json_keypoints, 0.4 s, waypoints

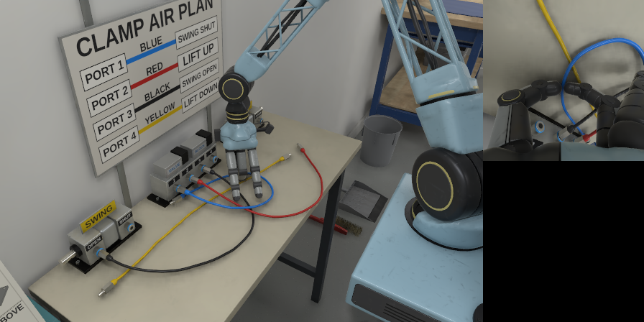R 600 -66 6, -7 7 -100, -69 72 10, 3, tips 0 -15 158, 30 124 157, 0 11 161, -30 125 157. Camera 90 716 726, 44 -68 -58, -84 -54 0
{"arm": {"points": [608.1, -74.7, 125.0, 607.8, -74.3, 4.5, 592.2, -58.2, 6.7], "thumb": [0.0, -15.2, 158.3], "index": [30.3, 124.4, 157.3], "middle": [0.0, 10.7, 160.6], "ring": [-30.3, 124.5, 157.0]}}

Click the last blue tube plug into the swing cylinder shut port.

{"arm": {"points": [608.1, -74.7, 125.0, 607.1, -73.6, 4.6, 592.9, -58.9, 6.6], "thumb": [0.0, -10.2, 155.5], "index": [30.3, 123.6, 158.3], "middle": [0.0, 2.4, 156.4], "ring": [-30.3, 122.7, 158.4]}}
